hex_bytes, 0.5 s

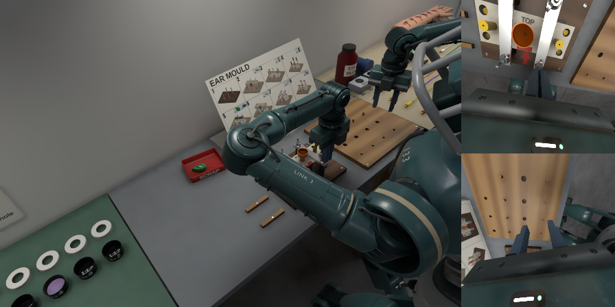R 421 615 842, 0 100 0, 82 0 -58, 38. L 214 662 677, 1 100 0, 80 -1 60, 3. Base. Camera 751, -7 67 73, 99 10 0

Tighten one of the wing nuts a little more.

800800800800800800A758067CA8007FF807C71FFF800800800
